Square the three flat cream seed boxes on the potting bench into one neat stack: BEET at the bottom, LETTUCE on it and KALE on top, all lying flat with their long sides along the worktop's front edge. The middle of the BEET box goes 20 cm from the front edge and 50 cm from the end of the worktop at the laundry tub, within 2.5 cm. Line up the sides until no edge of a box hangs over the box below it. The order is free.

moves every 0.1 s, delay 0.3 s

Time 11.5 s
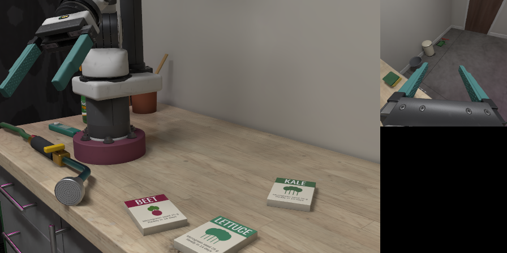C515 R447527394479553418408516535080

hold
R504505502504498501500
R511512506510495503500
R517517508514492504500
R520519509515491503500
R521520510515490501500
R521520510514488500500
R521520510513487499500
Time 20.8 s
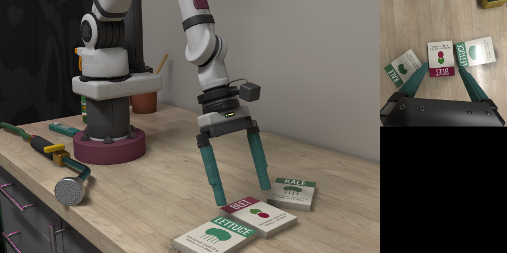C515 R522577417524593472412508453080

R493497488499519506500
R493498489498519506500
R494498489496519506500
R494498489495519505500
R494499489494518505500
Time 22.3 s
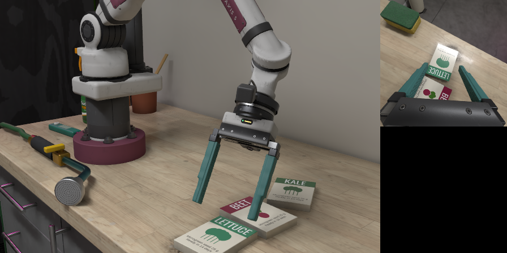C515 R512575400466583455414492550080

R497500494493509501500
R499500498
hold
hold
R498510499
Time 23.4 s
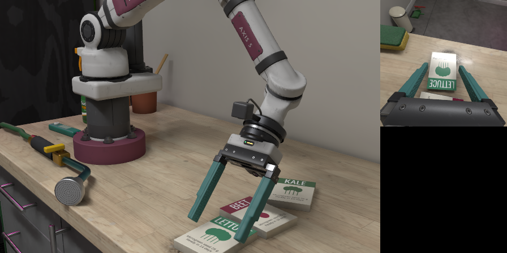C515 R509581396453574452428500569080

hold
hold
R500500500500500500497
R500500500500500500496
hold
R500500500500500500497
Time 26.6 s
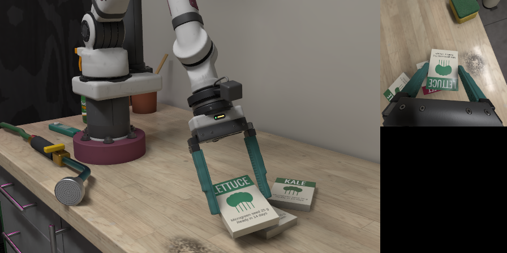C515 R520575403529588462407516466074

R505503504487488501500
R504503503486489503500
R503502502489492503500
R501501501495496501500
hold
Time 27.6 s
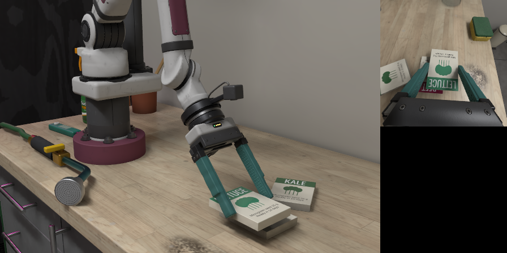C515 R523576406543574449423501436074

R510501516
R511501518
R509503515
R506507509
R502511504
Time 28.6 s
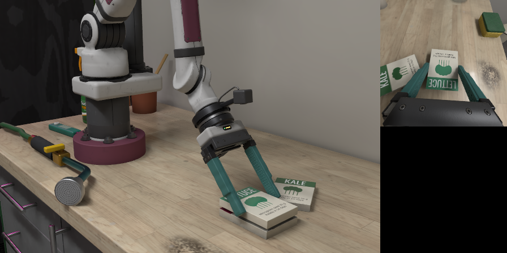C515 R528580414543574449423500436074

R500501500500500500506
hold
hold
hold
hold
hold
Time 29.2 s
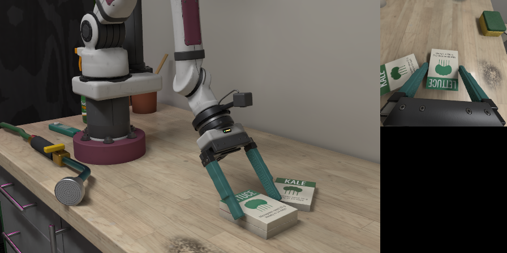C515 R528581414543574449423500436080

R500489500
R501480500501500500500
R503481503507503498500
R506489508514506496500
R509495512517508497500
R511498515518508500500
R511500517517510504500
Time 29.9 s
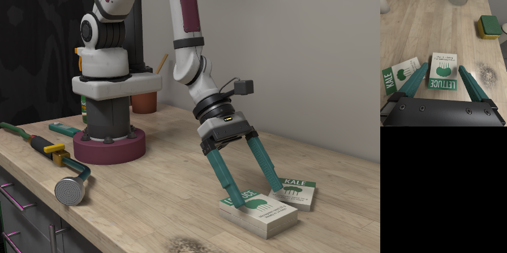C515 R529575414543576451422504437080

R511501517515511507500
R509502514510511508500
R507502510506510507500
R506502510503510508500
R507502511501512509500
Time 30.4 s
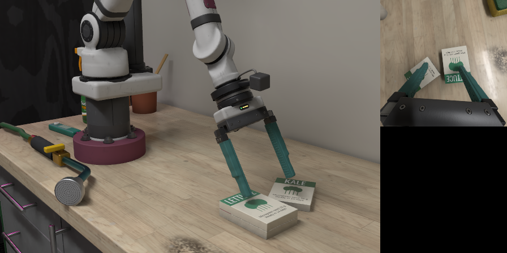C515 R534574422534588468413518455080

R507501511499515510500
R507501511496516509500
R508501510493516508500
R508501509491516507500
R508500509490516506500
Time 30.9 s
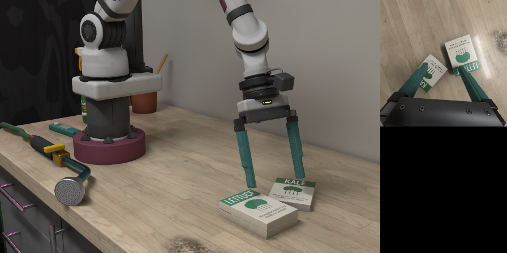C515 R538575427514594469403506475080

R508501509489516504500
R508501509488515502500
R508501509487515501500
R509501509486515500500
R509501509486514498500
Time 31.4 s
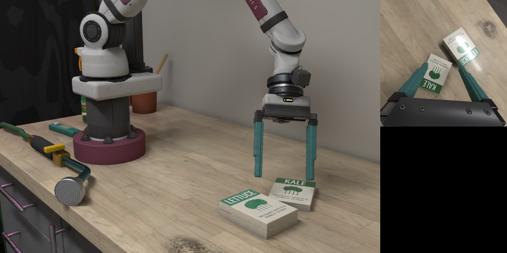C515 R542575432492588453400493504080

R509501509487513497500
R506501506491508498500
hold
hold
hold
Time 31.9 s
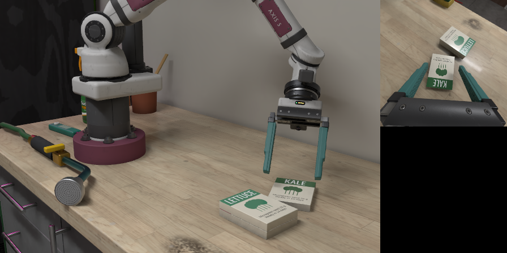C515 R546575436478575437405499531080

R499509497
R498518495500501500500
R498519496
R499515498
R500510500
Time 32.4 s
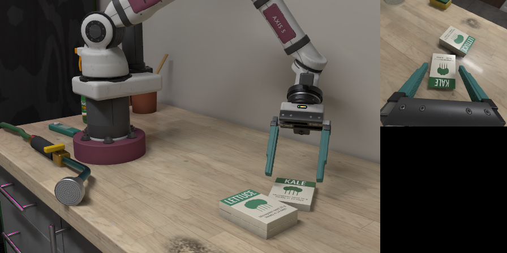C515 R547578436477573436406500534080

R500507500
hold
hold
hold
R500500500501500500497
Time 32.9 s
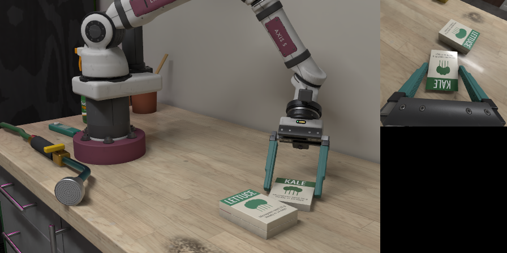C515 R546584436476573436406500535080

hold
R500500500500500500500
R500500500500500500497
hold
R500500500500500500497
hold
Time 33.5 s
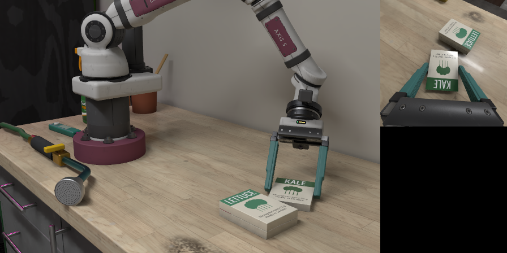C515 R546584435476573436406500535077

hold
R500497500
R500490500
R500483500
R500478500
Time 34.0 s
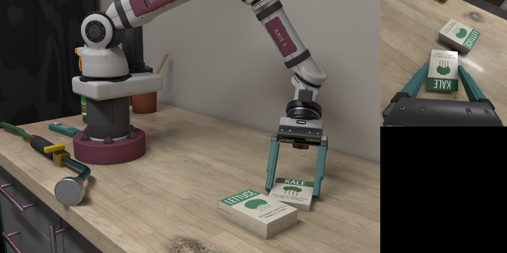C515 R546584436476573436406500535074

R501479501503497500500
R501484501508491501500
R500489500511487501500
R497491498513486500500
R495493497513485500500
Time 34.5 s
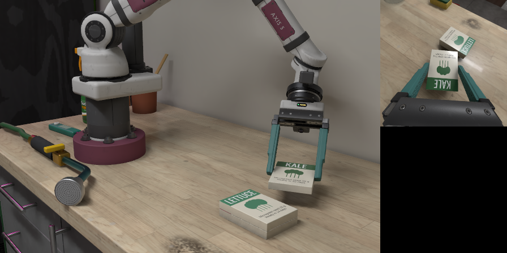C515 R546575436479575438405499531074

R494494496512485499500
R494495496512485498500
R494496495511485496500
R494496495510484495500
R494496495509484494500
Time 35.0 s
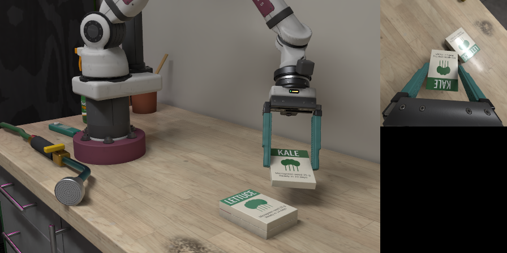C515 R544571435494588452400496504074

R493497494507484492500
R493498494505484490500
R493499493502484489500
R493500491498484489500
R493501493495486489500
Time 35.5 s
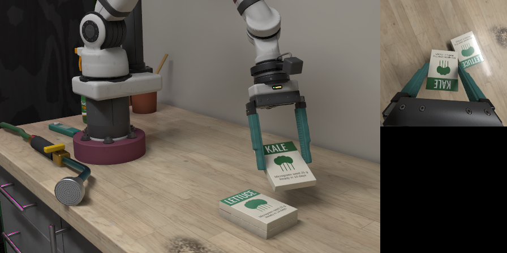C515 R541570432516593468403508476074

R493502492493488491500
R493503491490491494500
R492504489486493496500
R492504490485493498500
R492504491485494500500
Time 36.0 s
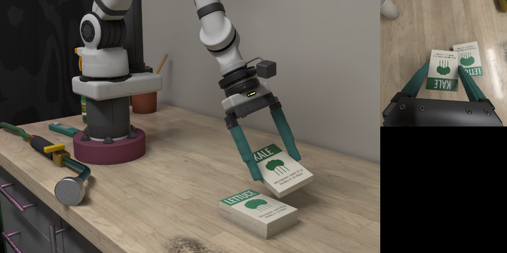C515 R538570428541586470416523451074

R493504492485495502500
R493504492485495504500
R494503494488496504500
R497501497
R499500499498500501500
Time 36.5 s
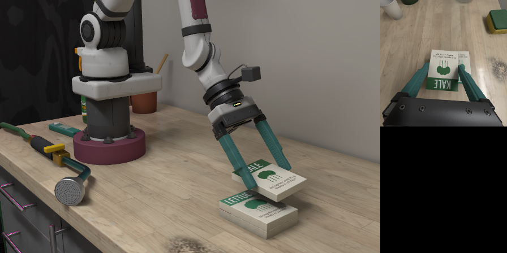C515 R534572423546576453422508438074

hold
hold
hold
R496501492
R492502484
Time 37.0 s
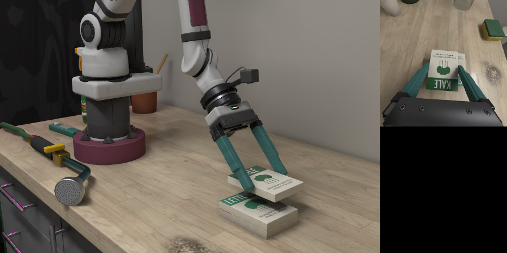C515 R532573422544573448423500436074

R491503482
R493504485499500500500
R495506489
R496509493
R498508496
R499506498
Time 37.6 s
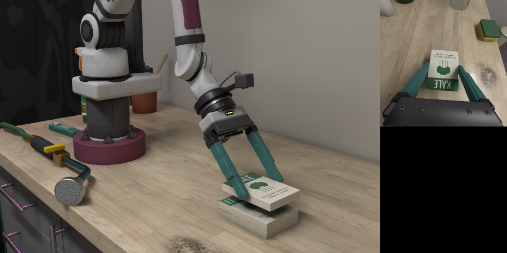C515 R529574415545573448424500436074

hold
hold
hold
R500500500501500500506
hold
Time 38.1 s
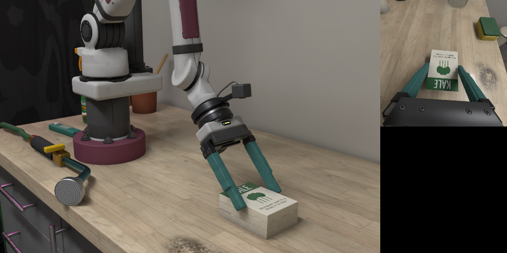C515 R528577413544573447424500436074

hold
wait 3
R500490501
R499479502
R494468508
R488464514
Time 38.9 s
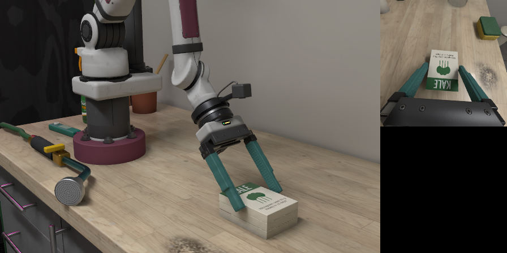C515 R528577413544573448423501436080

R484465519500499499500
R484471520
R489483514501500499500
hold
hold
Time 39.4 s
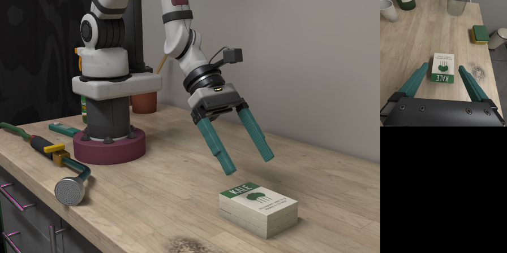C515 R524562418545573448424501435080

R500500500
hold
hold
hold
hold
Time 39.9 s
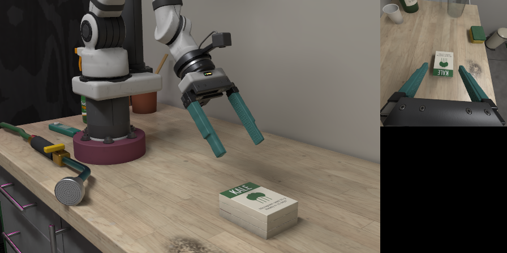C515 R521558422546573449424502435080

hold
hold
hold
hold
hold
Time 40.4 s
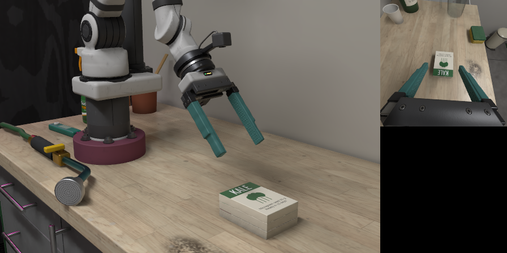C515 R521558422546573449424502435080

hold
hold
hold
hold
hold
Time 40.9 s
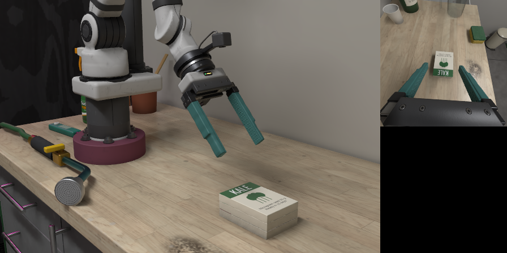C515 R521558422546573449424502435080

done
